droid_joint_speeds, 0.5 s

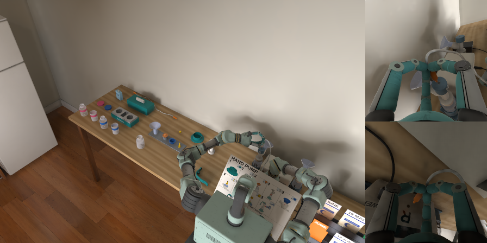R joints 104 6 -122 83 -91 66 137, 537 14 43, 6 8 -100, -9 99 7, 1, tips 0 -9 133, 8 5 132, -6 5 131. L joints 61 43 -50 85 -73 37 -140, 682 140 248, 56 -82 -9, -81 -57 13, 0, tips 0 13 132, 6 -2 134, -4 -3 134. Torso joints 363. Base. Camera -581 -174 1468, 60 44 -67, 60 -80 1

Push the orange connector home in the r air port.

[0.00, 0.00, 0.00, 0.00, 0.00, 0.00, 0.00, 1.00, 0.000, 0.000, 0.000, 0.000, 0.000, 0.000, 0.000, 0.000, 0.000, -0.04, -0.02, 0.01, 0.00, 0.01, -0.02, -0.02, 0.96, 0.000, 0.000, 0.000, 0.000, 0.000, 0.000, 0.000, 0.000, 0.000, 0.000, 0.000, 0.000, 0.000]
